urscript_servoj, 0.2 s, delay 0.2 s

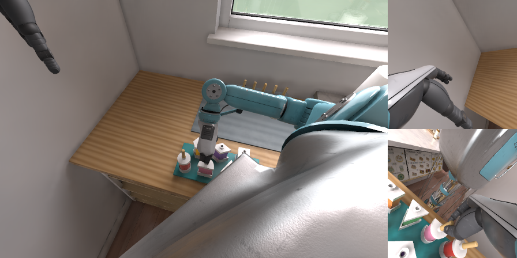R joints 11 52 -24 117 90 -95 -85, 249 -244 147, -2 2 -100, -57 82 3, 2, tips 15 34 124, 16 58 125, 7 45 63. L joints 104 5 -69 88 63 -105 74, 472 -27 499, 0 0 -100, -100 0 0, 96, tips 15 12 123, 21 -106 124, 4 -106 125. Torso joints 472. Base. Head -40 54. Camera 81 -47 660, 45 -38 -81, -64 -77 0
servoj([0.1902, 0.9093, -0.4274, 2.0466, 1.5692, -1.6565, -1.4751]) # right
rq_move(249) # right
set_thumb([0.015, 0.034, 0.124]) # right
set_index([0.016, 0.058, 0.125]) # right
set_middle([0.007, 0.045, 0.063]) # right
servoj([1.8136, 0.0946, -1.2120, 1.5315, 1.1082, -1.8389, 1.2947]) # left
rq_move(0) # left
set_thumb([0.015, 0.012, 0.123]) # left
set_index([0.021, -0.106, 0.124]) # left
set_middle([0.004, -0.106, 0.125]) # left
set_torso([0.472])
set_base([0.000, 0.000, 0.0000])
set_head([-0.6956, 0.9411])

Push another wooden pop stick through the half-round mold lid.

rq_move(232) # right
set_thumb([0.015, 0.031, 0.124]) # right
set_index([0.015, 0.063, 0.125]) # right
set_middle([0.007, 0.044, 0.066]) # right
set_base([0.000, 0.000, -0.0001])
set_head([-0.6938, 0.9386])
